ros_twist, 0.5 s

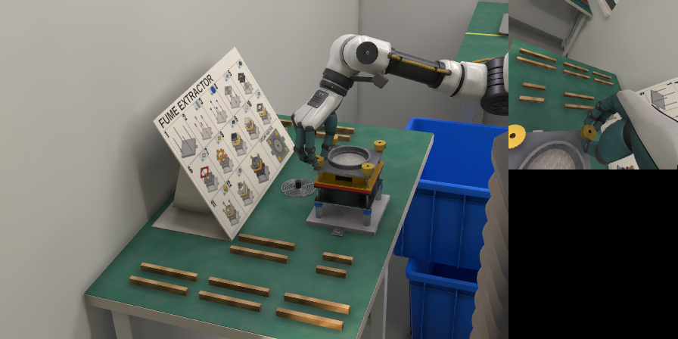R 448 -310 158, 1 6 -100, 71 71 5, 17, tips 15 29 124, 24 61 126, 6 61 125, -10 43 56, -22 42 51. Base. Camera 374 991 893, 14 -85 -50, -99 -12 -6

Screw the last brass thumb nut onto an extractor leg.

twist: {linear: {x: -0.003, y: 0.000, z: -0.003}, angular: {x: -0.01, y: 0.00, z: -1.51}}
gripper: {position: 0.002}
thumb: {thumb_x: 0.002, thumb_y: 0.010, thumb_z: -0.004}
index: {index_x: -0.002, index_y: -0.005, index_z: -0.003}
middle: {middle_x: 0.000, middle_y: -0.002, middle_z: -0.001}
ring: {ring_x: 0.000, ring_y: 0.000, ring_z: 0.000}
little: {little_x: 0.000, little_y: 0.000, little_z: 0.000}
cmd_vel: {linear: {x: 0.000, y: 0.000}, angular: {z: 0.000}}
